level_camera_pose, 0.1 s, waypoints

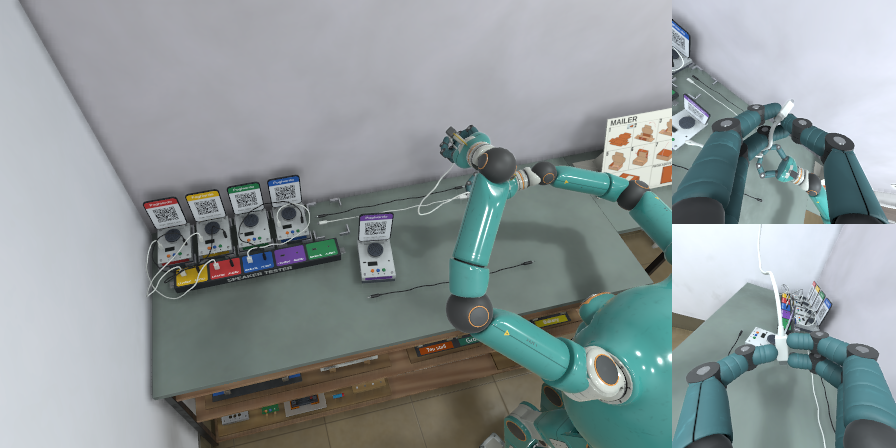R 387 1109 923, -96 23 -17, -25 -35 90, 8, tips 0 -15 129, 12 11 131, -12 11 131. L 280 811 853, -14 51 85, 66 -59 46, 0, tips 0 5 143, 12 -11 147, -12 0 141. Base. Camera 1388, -1 80 59, 100 1 0
R597777481404523483475465590008t500500500i500500500m500500500 L570703463486551585566441546000t500500500i500500500m500500500 B500500500

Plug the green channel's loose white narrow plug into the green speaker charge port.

R604775482409539489468448579000t500504497i500496499m500496499 L562728453516566573559434546000t500475483i500527486m500511494 B500501500
